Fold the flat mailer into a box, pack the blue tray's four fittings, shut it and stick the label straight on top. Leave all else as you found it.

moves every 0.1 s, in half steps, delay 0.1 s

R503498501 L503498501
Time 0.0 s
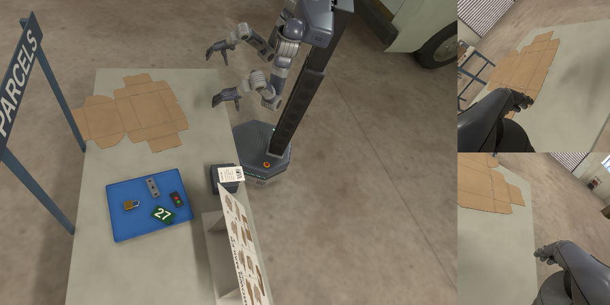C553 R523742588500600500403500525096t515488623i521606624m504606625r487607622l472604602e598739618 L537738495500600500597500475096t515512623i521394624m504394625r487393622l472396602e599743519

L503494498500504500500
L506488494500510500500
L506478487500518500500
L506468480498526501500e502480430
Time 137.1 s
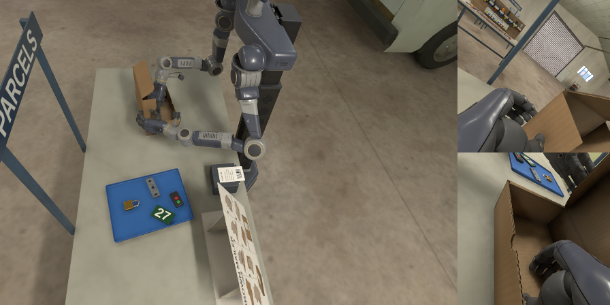C553 R451774516500600499476499403039t515521624i521574625m504576625r487577622l473579609e519744579 L445739474460517590591503540025t516466621i521428625m504425624r487424622l472422609e566726426

L488500522500502500500t501490497i500510498m500504499
L488500522t501494499i500511498m500505500r500508500l500507500
L488500522499504498500t501498500m500504500r500507500l500507500
L489500519t501496500i500510498m500504500
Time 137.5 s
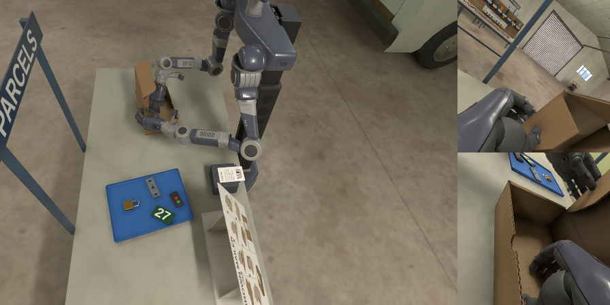C553 R451774516499600499476499403039t516520624i520573625m504576625r487577622l473579609e519744579 L443739477460516590592503540008t516456619i521435624m504432623r487431622l472429609e563727426

L489500517t501493498i499509498m500503500
L489500517500502500500t502490496i499508498m500503500r500504499
L489500517t502488494i499509497m500503499r500505498
L490500514t502486493i500513496m500506498l500503500
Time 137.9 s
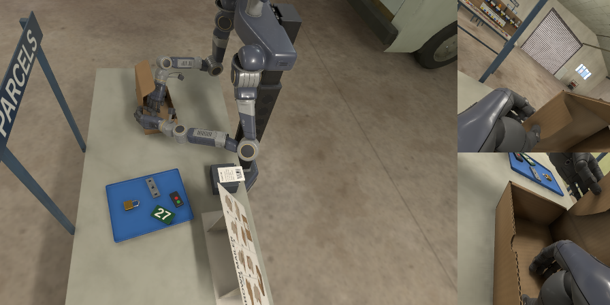C553 R451774516499600500475499403040t516519624i520572625m504576625r487577622l473579609e518744579 L440739479462517591592503538002t516454619i520438624m504436624r487435622l472433609e559728425

L492500513498504501500t502485493i500515495m500507498
L492500513t503484493l501503500
L494500513t503483492i500516495m500507498l501502500
L496500512t503482491i500517494m500507498l501502500
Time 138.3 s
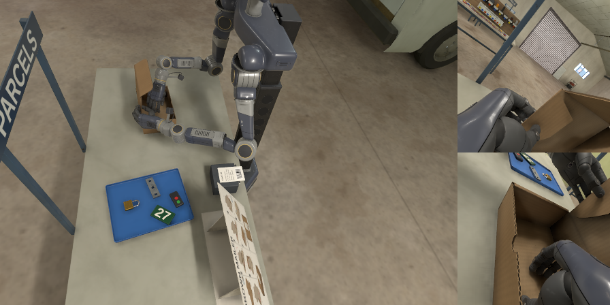C553 R451774516499600500475500403041t515518624i520572625m504576625r487577622l473579609e518744579 L438739479463517591593504537000t516453619i521438624m504437624r487436621l472435609e557728425

Lt503482491m500508498
Lm500508497
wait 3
Lt502485493i498513496m501506498r501502500l500502500
Lt501495498i499505499m500502499r500501500l500501500
L500500512t500501500i500499500m500499500r500499500l500499500
L502500511499504498500t500502500i501498500m499498500r500498500l500498500
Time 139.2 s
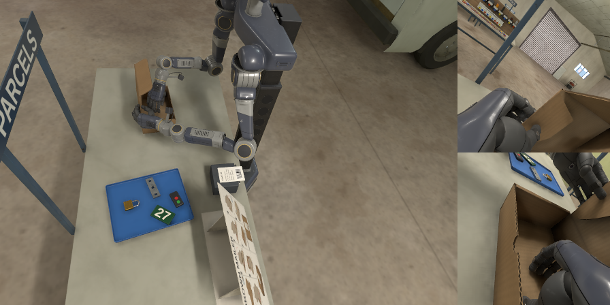C553 R451774516499600500476500403042t514518624i520573625m504576625r487577622l473579609e518744579 L438739480463517591593504537001t516454620i521438625m504437624r487436621l472435610e556728425

L506500506t500503500i501497500m500497500r500496500l500497500
L508500495t500504501i501496500m500496500r500496500l500496500
L514498484t500521503i500487500m500488500r500490500l500491500
L519496474t500537504i500476500m501483500r500481500l501481499
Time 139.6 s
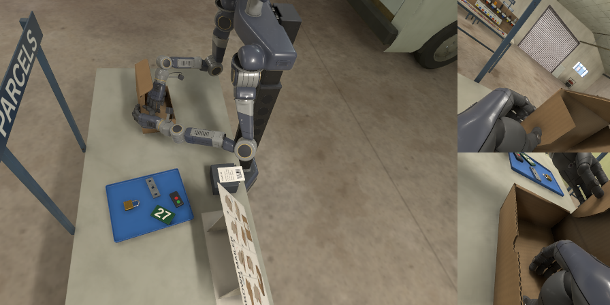C553 R451774516499600500476499403042t515518624i521574625m504576625r487577622l473579609e518744579 L439739479464517592593504535012t516459620i522433625m504432625r487431621l472431610e557728425

L523496466t500541502i499478500m501480500l501481498
L526496459t499521501i499491500m500490500r500490500l500489499
L531494456t499503500i499502500m500498500r500499500e534484494
L541490452e543480493
